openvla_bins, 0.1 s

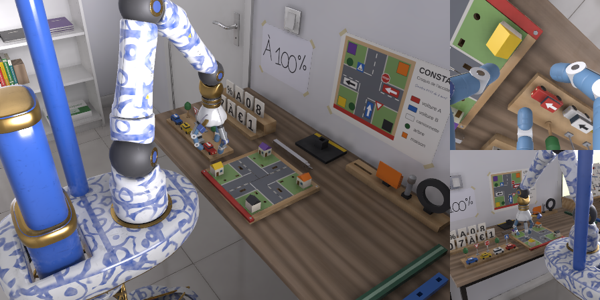R -40 -17 1297, 0 81 58, -65 -44 61, 59, tips 0 -38 147, 32 19 147, -32 19 147. Base. Camera 827, 0 -82 -57

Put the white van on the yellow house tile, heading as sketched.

122 118 143 128 118 122 106 128 128 128 128 128 128 128 128 128 128 128 128
